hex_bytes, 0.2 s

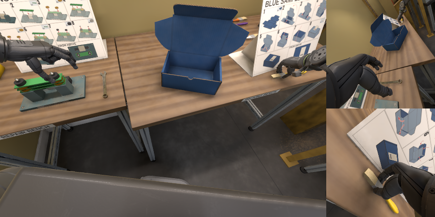R 578 452 486, 30 95 7, -23 0 97, 15, tips 13 25 104, 19 52 105, 7 52 105, -8 34 50, -18 33 45. L -297 273 303, 13 98 12, -70 18 -69, 60, tips 12 -3 105, 20 -75 106, 5 -76 106, -8 -34 55, -18 -33 50. Base. Head 6 57. Camera 466, 0 84 54, 100 0 0

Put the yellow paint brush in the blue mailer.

79F7FE6D8800800800FEE80080080080080080080080080080180C7EC7FE80E7EC7FF7FC80280080080040C800800800800800800800800800800800800800800800800800800800800
